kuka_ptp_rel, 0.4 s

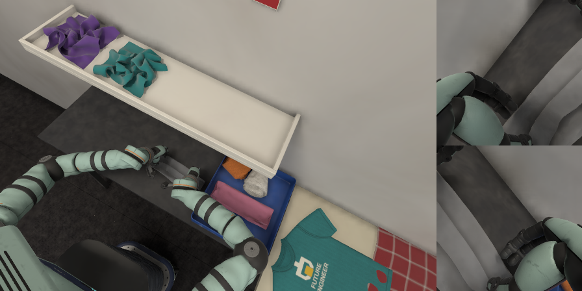R joints 86 46 -89 104 63 -75 108, 545 -77 846, 1 0 -100, 100 10 1, 26, tips 13 20 105, 17 59 105, 3 60 106. L joints 54 32 -44 100 56 -98 82, 557 81 846, 1 0 -100, -99 14 -1, 31, tips 13 -18 104, 18 -61 105, 4 -61 105. Torso joints 216. Base. Camera 268 -220 1776, 45 11 -89, 46 -88 12

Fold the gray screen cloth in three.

R: PTP_REL {A1 -2.38, A2 -1.55, A3 -0.44, A4 -2.35, A5 -3.12, A6 1.64, A7 -0.26}
R: GRIP(29.6)
L: PTP_REL {A1 -1.46, A2 -0.62, A3 -1.18, A4 -2.03, A5 -3.32, A6 3.83, A7 -1.55}
L: GRIP(31.2)
